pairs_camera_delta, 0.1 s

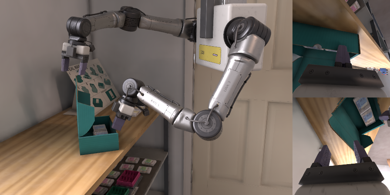R -295 -111 1129, -18 96 20, 95 22 -21, 66. L -120 118 1135, -41 91 12, 27 24 -93, 0. Base. Camera 483, -2 -97 -26

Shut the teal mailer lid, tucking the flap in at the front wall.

R: position x=-17 y=+10 z=+0 rotation rx=+0.0 ry=+0.5 rz=+0.1 | L: position x=+0 y=+4 z=+1 rotation rx=+0.2 ry=+0.1 rz=-0.3 grip=+1 | base forward=+0 left=+0 turn_left=+0.0
